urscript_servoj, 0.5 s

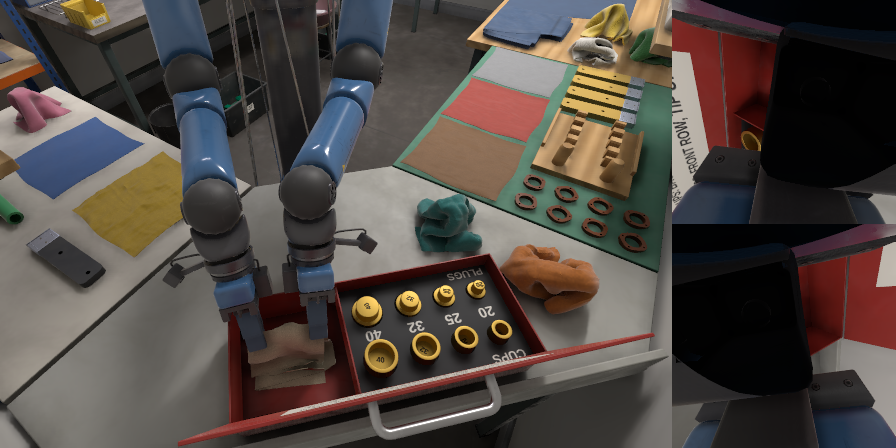R joints -14 32 62 1 -64 -84, 719 -59 80, 49 13 -86, 86 10 50, 3. L joints -19 32 62 -10 -66 -64, 708 38 80, 51 -1 -86, -86 -10 -50, 4. Torso joints 687. Base. Camera 947 58 625, -64 4 -77, 8 100 -2
servoj([-0.2366, 0.5624, 1.0896, 0.0144, -1.1184, -1.4743]) # right
rq_move(246) # right
servoj([-0.3289, 0.5613, 1.0898, -0.1704, -1.1437, -1.1116]) # left
rq_move(244) # left
set_torso([0.687])
set_base([0.000, 0.000, 0.0000])

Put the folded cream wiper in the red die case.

servoj([-0.2335, 0.6289, 0.9570, 0.0283, -1.1830, -1.4755]) # right
rq_move(255) # right
servoj([-0.3162, 0.6265, 0.9630, -0.1072, -1.2058, -1.1322]) # left
rq_move(255) # left
set_base([0.000, 0.000, 0.0001])
